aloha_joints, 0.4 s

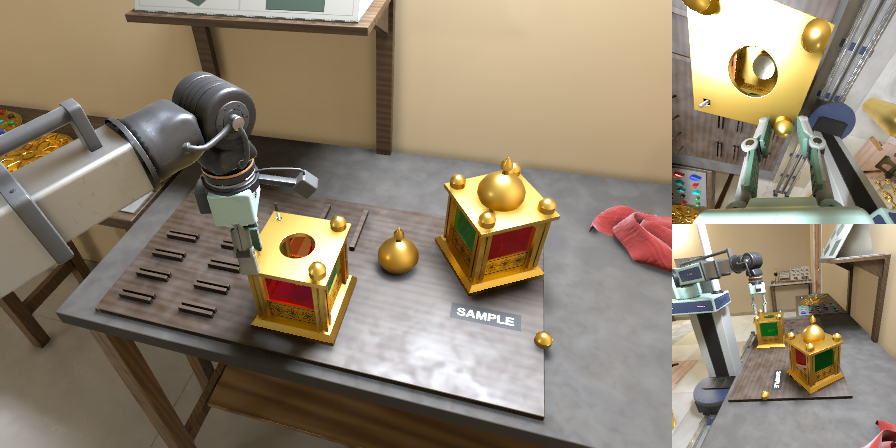R joints -62 95 80 80 0 -95 43, 342 545 175, 0 0 -100, 33 -94 0, 34. Torso joints 662. Camera 628 131 659, -26 70 -67, 95 30 -6
[-1.079, 1.652, 0.080, 0.080, 0.000, -1.651, 0.744, 0.35, 0.662]

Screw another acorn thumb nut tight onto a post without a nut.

[-1.079, 1.652, 0.080, 0.080, 0.001, -1.652, -0.303, 0.35, 0.662]
